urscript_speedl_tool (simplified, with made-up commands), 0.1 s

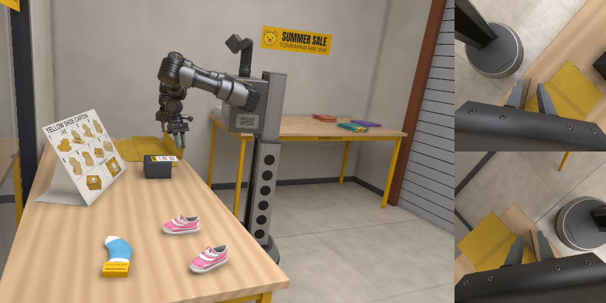R -326 479 2082, 4 95 31, 99 0 -13, 28. L -195 480 1749, 24 95 -20, -64 0 -77, 28. Base. Camera 550, 3 27 96, 100 -9 0

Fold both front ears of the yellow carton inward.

right: speedl(in_tool([-0.002, -0.003, 0.006, 0.00, 0.00, 0.00]), a=5)
right: rq_move(255)
left: speedl(in_tool([-0.002, 0.002, 0.002, 0.00, 0.00, 0.00]), a=5)
left: rq_move(255)
set_base([0.000, 0.000, 0.00])
